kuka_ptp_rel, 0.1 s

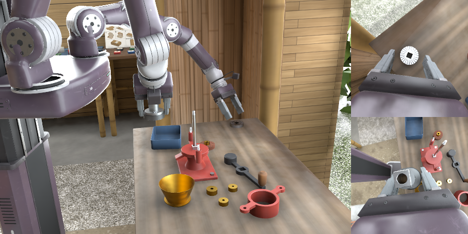R joints 1 14 36 118 63 39 19, 307 -66 247, -12 56 -82, 98 19 -1, 58. L joints 38 85 16 37 51 46 65, 566 430 51, 45 -36 -82, -63 -77 -1, 76. Torso joints 838. Base. Camera 453 -956 552, -9 93 -35, 100 8 -5

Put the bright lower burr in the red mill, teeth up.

R: GRIP(46.6)
L: PTP_REL {A1 -0.54, A2 2.49, A3 -1.48, A4 -1.71, A5 -0.35, A6 0.16, A7 1.07}
